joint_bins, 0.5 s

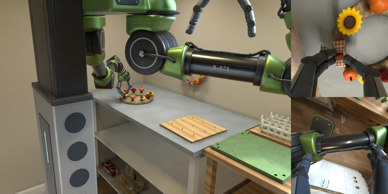R joints 60 79 129 -1 112 1, 173 -373 1351, -1 1 -100, 48 -88 -1, 126, tips 0 -75 146, 12 74 147, -12 74 147. L joints 53 45 59 36 -85 121, 534 707 871, 0 -3 -100, 99 -16 0, 16, tips 0 18 145, 12 -16 147, -12 -15 147. Torso joints 546. Base. Camera -339 -783 1371, 55 78 -30, 82 -58 1

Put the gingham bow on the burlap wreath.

128 128 128 128 128 128 255 128 128 128 128 128 128 128 128 128 128 128 127 128 129 127 30 128 128 128 128 128 128 128 128 128 128 128 128 128
